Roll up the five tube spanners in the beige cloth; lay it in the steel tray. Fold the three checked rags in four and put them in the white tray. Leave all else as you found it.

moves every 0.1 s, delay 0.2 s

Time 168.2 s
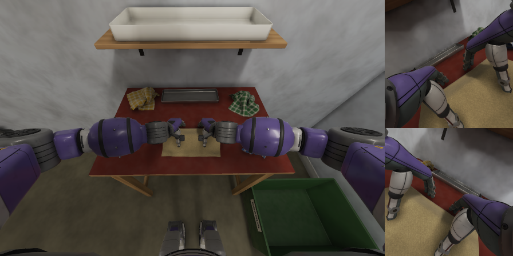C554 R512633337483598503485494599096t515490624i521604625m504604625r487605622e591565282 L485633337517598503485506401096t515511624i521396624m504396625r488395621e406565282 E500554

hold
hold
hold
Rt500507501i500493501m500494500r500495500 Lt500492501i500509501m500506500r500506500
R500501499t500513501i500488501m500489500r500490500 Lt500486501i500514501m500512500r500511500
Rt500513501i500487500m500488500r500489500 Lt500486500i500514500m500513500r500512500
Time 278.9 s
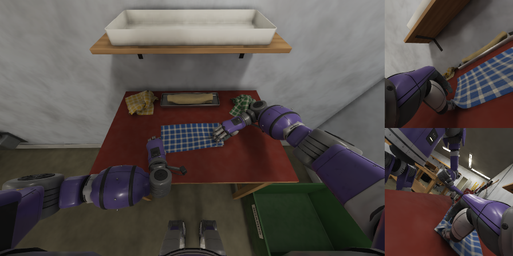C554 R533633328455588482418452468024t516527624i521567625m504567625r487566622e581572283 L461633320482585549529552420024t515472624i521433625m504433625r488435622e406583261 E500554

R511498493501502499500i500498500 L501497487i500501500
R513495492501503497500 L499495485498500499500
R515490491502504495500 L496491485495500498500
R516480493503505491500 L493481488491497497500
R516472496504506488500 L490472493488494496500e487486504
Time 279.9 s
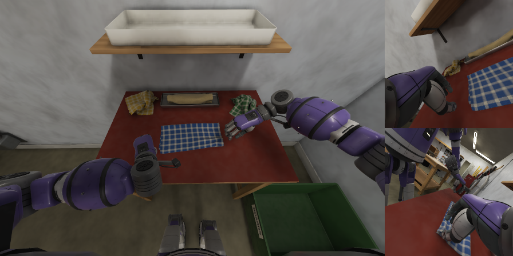C554 R546617325474596494406473477024t515527624i521567625m504566625r487566622e605560271 L456617311486595529543532415025t515473624i521434625m504433625r487433622e399577261 E500554

R500500500 L500500500
B501500500
B510500500
B525500500
B540501500
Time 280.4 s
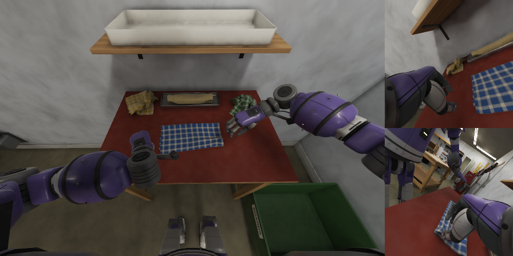C554 R546615326476597494406475478024t515527624i521567625m504566625r487566622e605558271 L455615311486595526545530416025t515473624i521434625m504433625r487433622e399576262 E500554

B549501500
B547501500
B538501500
B521500500
hold
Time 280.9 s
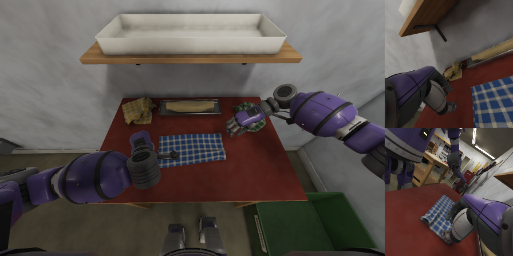C555 R546615325476597494406475478024t515527624i521567625m504566625r487566622e606558270 L455615311486596526545530416025t515473624i521434625m504433625r487433622e399576261 E500554

hold
hold
hold
hold
hold
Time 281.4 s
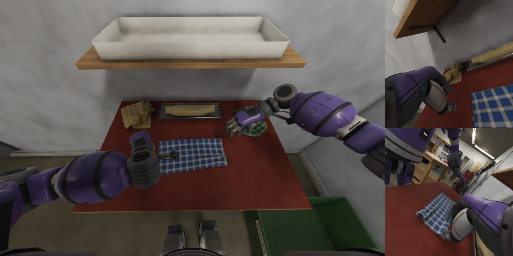C554 R546615326475597494406475478024t515527624i521567625m504566625r487566622e605559272 L455615312486595526545530416025t515473624i521434625m504433625r487433622e399576263 E500554

hold
R499500499t500499500i500501500m500501500r500502500
R493501499500501499500t500493500i500507500m500507500r500507500 L497499502499503500500
R486502498500501498500t500488500i500512500m500512500r500512500 L494498504498507499500
R478503496501501497500 L489496505497511499500
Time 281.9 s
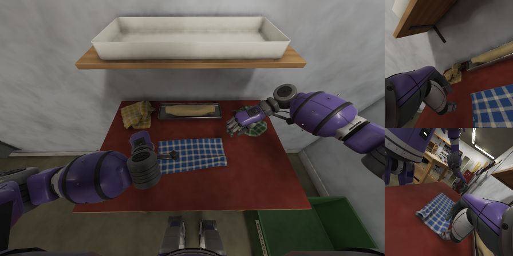C554 R546615326475597494406475478024t515527624i521567625m504567625r487567622e605559271 L455615311486595526545530416025t515473624i521434625m504433625r487433622e399576262 E500554

R471504494501502497500 L486494506496514499500
R468505493501503497500 L485493508495516499500
R469505493501503496500 L486493508495516498500
R469505494501503496500 L486494507495516498500
R467505494501502496500 L486494507496516499500
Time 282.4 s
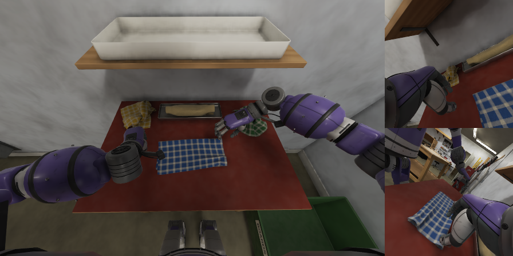C554 R534617323480598496404480481048t515516624i521579625m504578625r487579622e604560272 L450613314492597522528524407025t515473624i521434625m504433625r487433622e388565258 E500554

R468505494501502497500e489503511 L486494507496515499500
R469505494501503497500 L488494507496515499500
R469506494501503496500 L490494507497516499500
R470507493500503496500 L493495506498516499500
R470509492500503496500 L494496506498517500500
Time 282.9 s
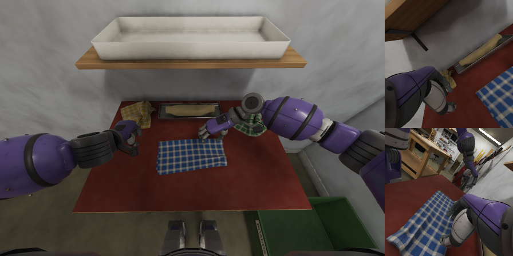C554 R518620320487599498402487486048t515515624i521579625m504579625r487579622e598563277 L443610318499599516501516401025t515473624i521434625m504433625r487433622e378548250 E500554

R472512491501503496500 L494497506498516500500
R473515491501503496500 L494496505499516500500
R475517491501504496500 L494496505499516500500
R481521493500503497500 L494496506499517500500
R488523495500502498500 L495496506498516500500
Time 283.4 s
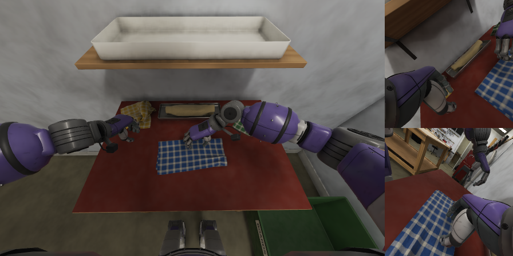C554 R503625316495600499401495491048t515515624i521579625m504579625r487579622e590567282 L440608320503599512472512405025t515473624i521434625m504433625r487433622e375540246 E500554

R495522498 L496497504499513501500
R499517500 L497497503499510501500
R501510500 L499499502500505500500
L500500501
hold
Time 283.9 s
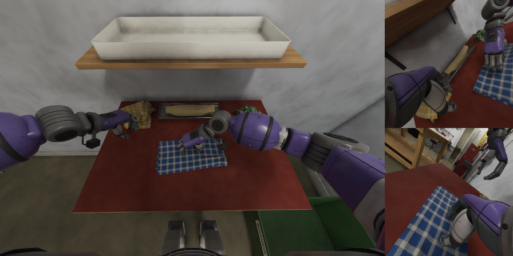C554 R498635314498600499400498494048t515515624i521579625m504579625r487579622e584572282 L437606323505599509450510414025t515473624i521434625m504433625r487433622e375537245 E500554

hold
Rt500505500i500495500m500495500r500495500
hold
Ri500495500m500495500r500495500
Rt500505500i500495500m500495500r500494500
Ri500495500m500495500r500494500
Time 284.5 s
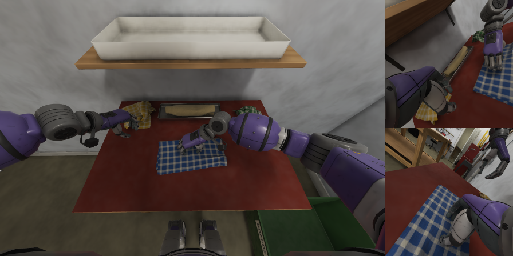C554 R498636314498600500400498494044t515517624i521575625m504575625r487575622e584572282 L437606323505599509448510415025t515473624i521434625m504433625r487433622e375537246 E500554

Ri500495500m500495500r500494500
Rt500505500i500495500m500495500r500494500
Ri500495500m500495500r500494500
Rt500505500i500495500m500495500r500494500
Rt500506500i500495500m500495500r500494500
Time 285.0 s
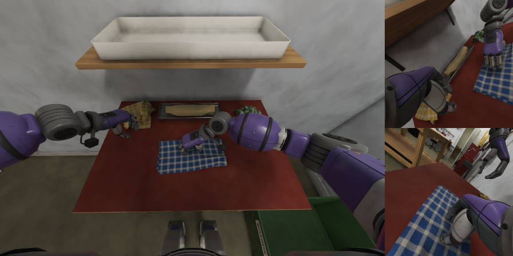C554 R498636314499600500400499494034t515519624i521568625m504568625r487567622e584572282 L437606323505599509448510415025t515473624i521434625m504433625r487433622e375537246 E500554

Ri500495500m500495500r500494500
Rt501507500i500495500m500495500r500494500
Rt501507500i500494500m500495500r500494500
Rt501507500i500494500m500495500r500494500
Rt500508500i500494500m500495500r500494499
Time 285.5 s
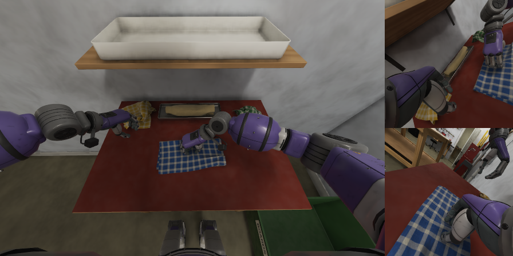C554 R498636314499600500400499494023t514523625i521561626m504561625r487558622e584572282 L437606323505599509448510415025t515473624i521434625m504433625r487433622e374537246 E500554

Rt500508500i500494500m500495500r500494499
Rt500509500i500494500m500494500r500495500
Rt500509499i500493499m500494500
Ri500494499m500494500
Rt501509498i499496499m500498499
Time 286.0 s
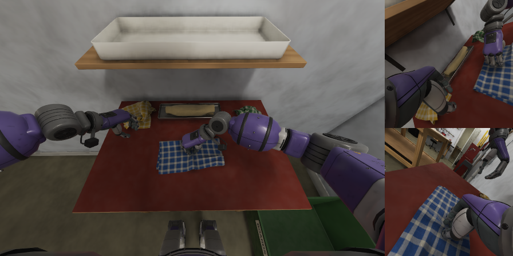C554 R498636314499600500400498494010t515529625i521554626m504554626r487549621e584572282 L437606323505599509448510415025t515473624i521434625m504433625r487433622e374537246 E500554

Rt502516495i499493497m501497498
Rt503524491i498489495m501495496
Rt503526490i498488494m501494496
Rm500493496
hold
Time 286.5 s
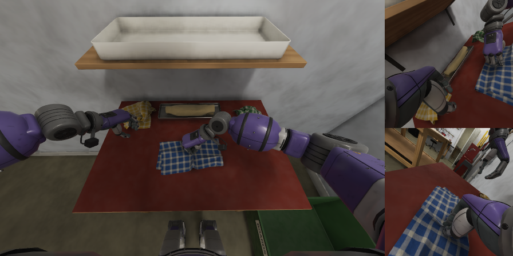C554 R498636314498600500400498494000t514534625i521547624m504550625r487547622e584572282 L437606323505599509448510415025t515473624i521434625m504433625r487433622e375537246 E500554

Ri495493496
Ri495493497m501495498
hold
Ri497489495
hold
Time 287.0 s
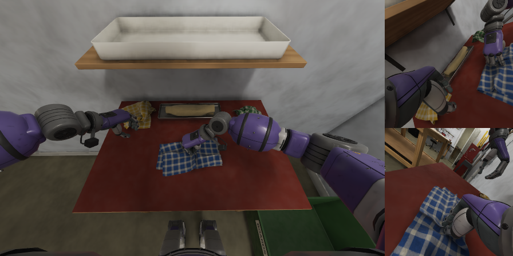C554 R498636314498600500400498494000t513537624i523547625m503548624r487547622e584572282 L437606323505599509448510415025t515473624i521434625m504433625r487433622e375537246 E500554

hold
R501499500
R501495500
R500490500e503493503
R500487500
R500486500
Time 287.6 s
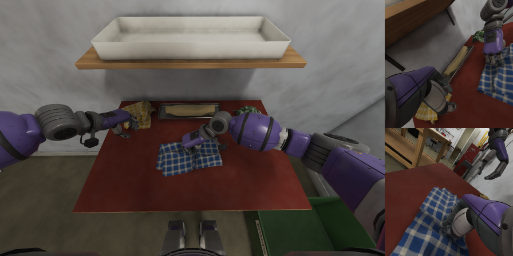C554 R498635314498600500400498494000t513537624i522547625m504548624r487547622e584572282 L437606323505599509448510415025t515473624i521434625m504433625r487433622e375537246 E500554

R500487500
R500488500
R500492500
R500496500
hold
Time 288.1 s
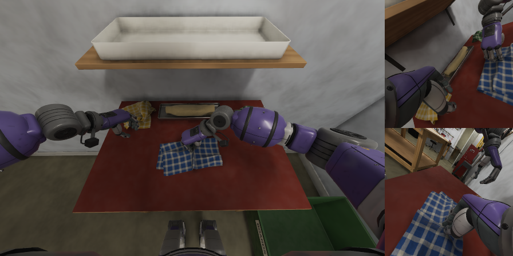C554 R498628314498600500400498494000t513537624i522547625m504548624r487547622e586569283 L437606323505599509448510415025t515473624i521434625m504433625r487433622e375537246 E500554

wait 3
R500497500
R500494500
R500490500
R500487500
R500486500
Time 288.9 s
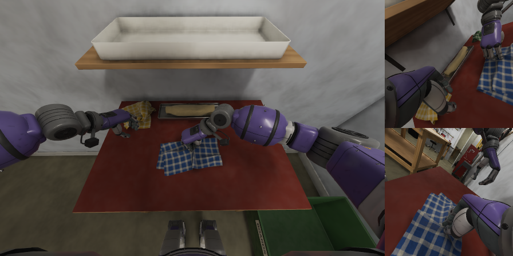C554 R498627314498600500400498494000t513537624i522547625m504548624r487547622e586568284 L437606323505599509448510415025t515473624i521434625m504433625r487433622e375537246 E500554

R500486500
R500486500
R500486500
R500489500
R500492500
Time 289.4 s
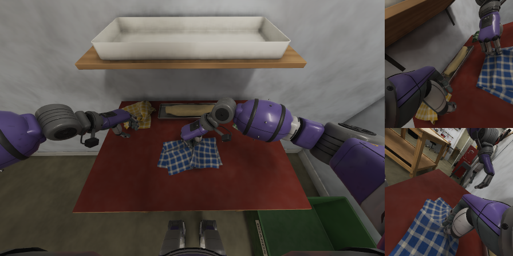C554 R498619314498600500400498494000t513537624i522547625m504548624r487547622e588565285 L437606323505599509448510415025t515473624i521434625m504433625r487433622e375537246 E500554

R500495500
hold
hold
hold
hold
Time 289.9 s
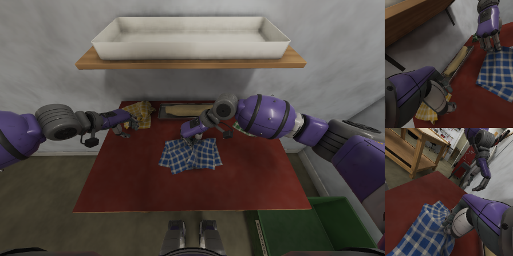C554 R498616314498600500400498494000t513537624i522547625m504548624r487547622e588564285 L437606323505599509448510415025t515473624i521434625m504433625r487433622e375537246 E500554

hold
R500506500
R500512500
R500520500
R500525501
R500527501
R500527501
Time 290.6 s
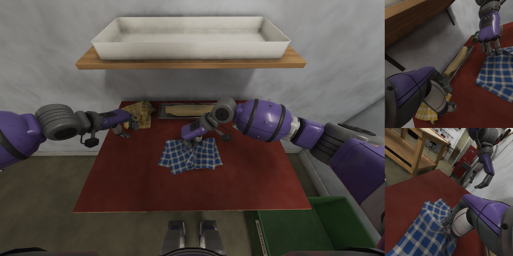C554 R498622314498600499400498494000t513537624i522547625m504548624r487547622e587566284 L437606323505599509448510415025t515473624i521434625m504433625r487433622e375537246 E500554

R501522500
R501516500e498503499
R500508500
hold
R500500500
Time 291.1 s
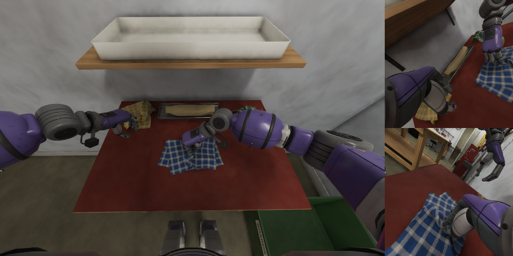C554 R498633315498600499400498494000t513537624i522547625m504548624r487547622e585570283 L437606323505599509448510415025t515473624i521434625m504433625r487433622e375537246 E500554

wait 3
Rt504518493i498494497m500499499r500504500
Rt502502498i499510502m500512501r500512501
Rt502486500i499522502m500524502r500520501
Rt502481501i500524501m501520501r500520500
Rt501480501i499520499m500516500r501513499
